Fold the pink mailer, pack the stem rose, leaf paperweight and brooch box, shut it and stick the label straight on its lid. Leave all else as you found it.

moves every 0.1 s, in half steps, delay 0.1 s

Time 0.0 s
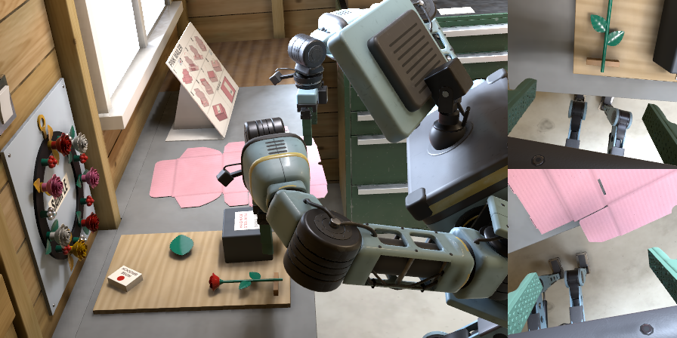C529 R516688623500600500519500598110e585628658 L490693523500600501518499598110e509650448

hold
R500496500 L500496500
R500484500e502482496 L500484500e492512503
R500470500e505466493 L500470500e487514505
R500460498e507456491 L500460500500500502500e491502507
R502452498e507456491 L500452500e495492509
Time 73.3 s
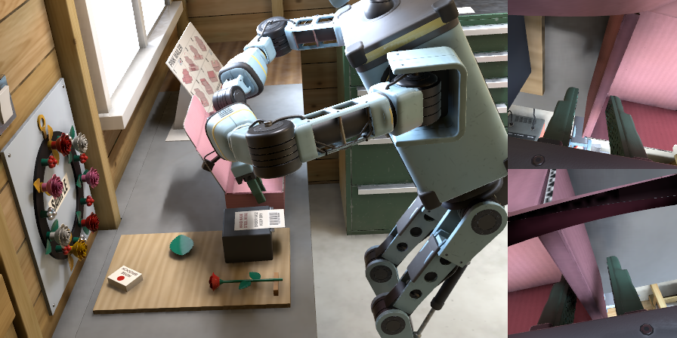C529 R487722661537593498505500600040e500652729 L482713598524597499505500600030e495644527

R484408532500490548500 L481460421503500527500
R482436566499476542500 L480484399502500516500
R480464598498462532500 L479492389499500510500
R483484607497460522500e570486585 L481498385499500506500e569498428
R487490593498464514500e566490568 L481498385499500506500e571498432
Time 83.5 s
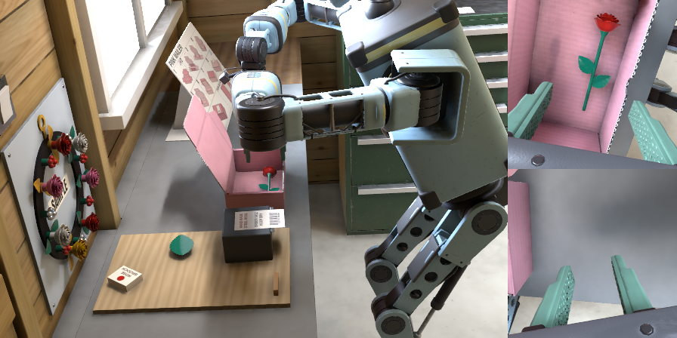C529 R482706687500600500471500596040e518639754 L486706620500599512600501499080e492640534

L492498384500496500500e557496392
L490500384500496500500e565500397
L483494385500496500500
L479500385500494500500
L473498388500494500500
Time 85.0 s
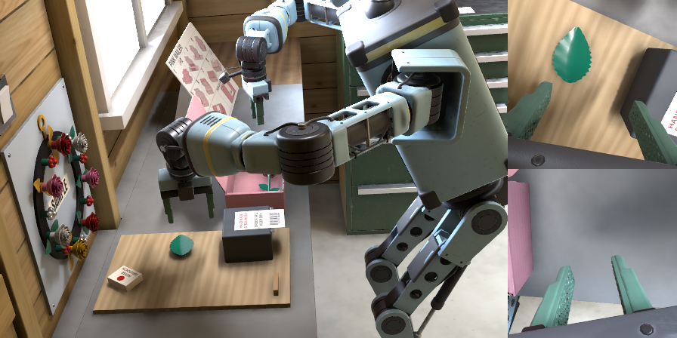C529 R482706687500600500471500596040e518639754 L439705559499599514599500513080e505642513

hold
hold
L502498502
hold
hold
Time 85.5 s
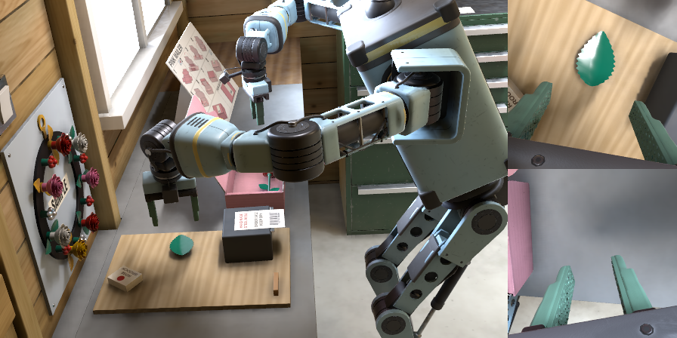C529 R482706687500600500471500596040e518639754 L435705559498599514599500513080e504642514

L498500502
hold
hold
hold
L501528512
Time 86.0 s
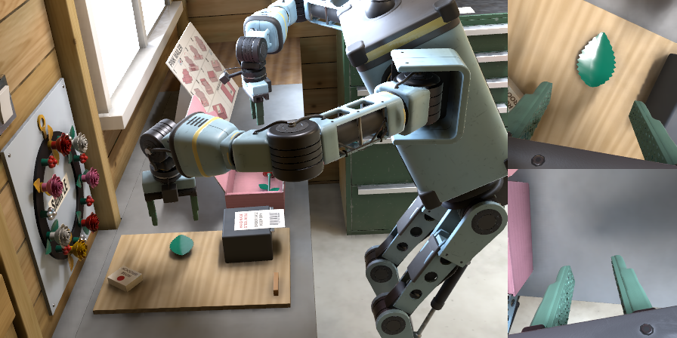C529 R482706687500600500471500596040e518639754 L435705559498599514599500513080e503642515

L499556524500498500500
L498574530
L499576528e485530520
L500568520e490526517
L499554510500498500500e495522511
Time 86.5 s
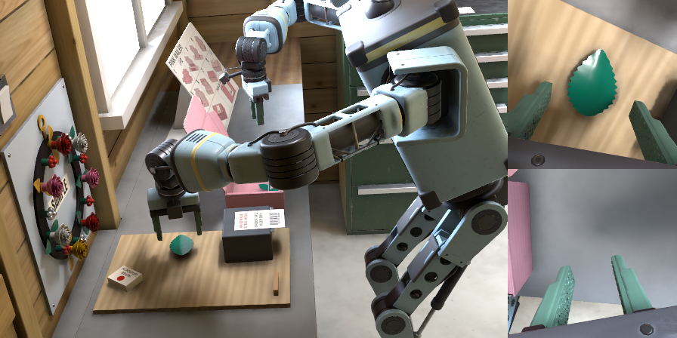C529 R482706687500600500471500596040e518640754 L435723566498599513599500514080e500650519

L500538504
L502532500
L498516500
hold
hold
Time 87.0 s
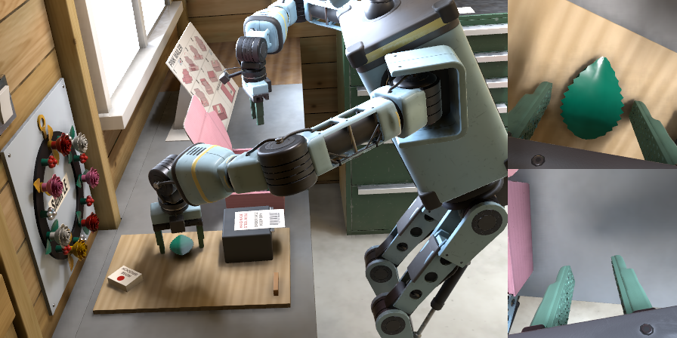C529 R482706687500600500471500596040e518640754 L435729566498599513599500515080e499653521

L502500500500500500460
L502500500500500500460
L500500500500500500460
L500500500500500500460
L500500500500500500490
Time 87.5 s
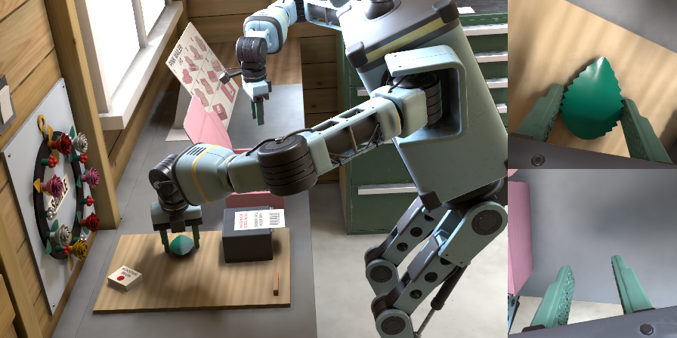C529 R482706687500600500471500596040e518640754 L435729566498599513599500515058e499653521

L500500500500500500490
L500500500500500500490
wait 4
L500480500
L500456500
L498424500
L502404500e508454487
L517404506500494500500e512450481
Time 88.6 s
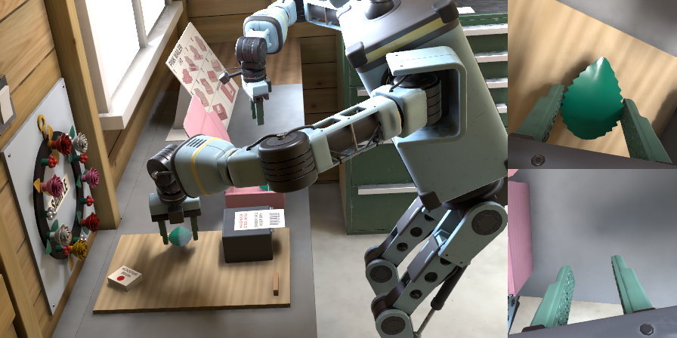C529 R482706687500600500471500596040e518640754 L435718566498599514599500515058e501646518

L537422510500486500500e521458472
L569456512502476500500e533476458
L596480509502466498500e549486443
L613496501500462498500e558494438
L615496502500460498500e555494448
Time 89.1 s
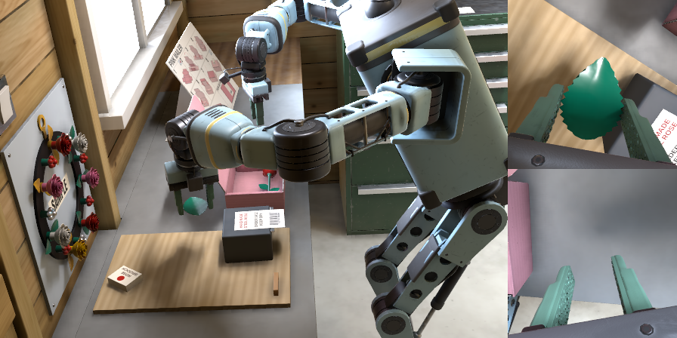C529 R482706687500600500471500596040e518639754 L451704568495599513594500535058e511640506

L605500516500458498500e540498465
L584498540502458498500e516496488
L560502574502460498500e475496521
L539502599500460498500e441494553
L525500612500460498500e427494576
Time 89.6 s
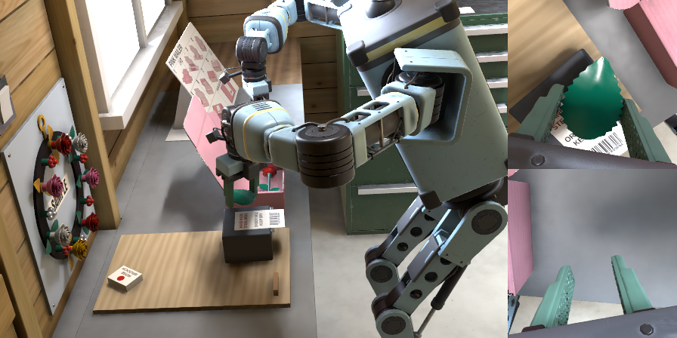C529 R482706687500600500471500596040e518640754 L474704580490599510574500568058e510639507

L517498615500460500500e425494590
L510502616500458500500e428498600
L502504617502458500500e435500609
L498502617502460500500e444500616
L498506617502460500500e454504619
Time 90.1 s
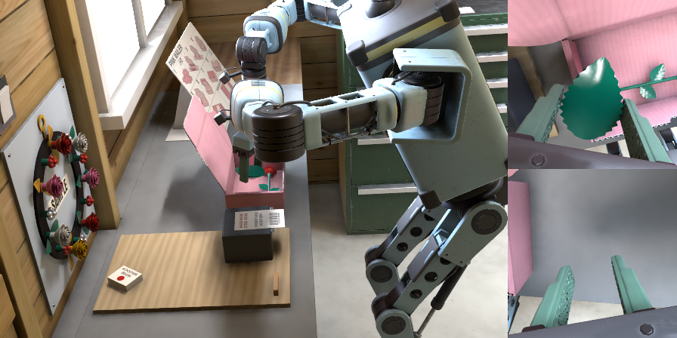C529 R482706687500600500471500596040e518639754 L477704611487599506543500590058e492638535

L498504617502458500500e463506623
L498502615500460500500e474506620
L498502602500464500500e485508611
L498500584502470500500e495504590
L498500548502482500500
